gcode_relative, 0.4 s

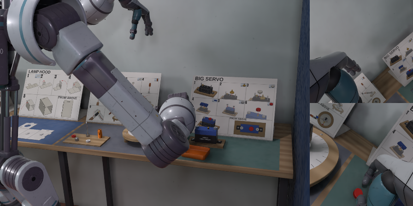R 638 -290 21, -1 0 -100, 97 22 0, 16, tips 24 33 134, 25 84 135, 9 54 93. L 636 -94 513, 0 0 -100, -100 0 0, 119, tips 21 14 152, 30 -130 154, 6 -130 154. Base. Camera -727 -1016 704, 80 51 -31, 52 -85 -5

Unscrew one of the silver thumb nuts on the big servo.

T1 G91 G1 X0.2 Y-0.2 Z8.5 A0.0 B0.0 C0.0 S16.3
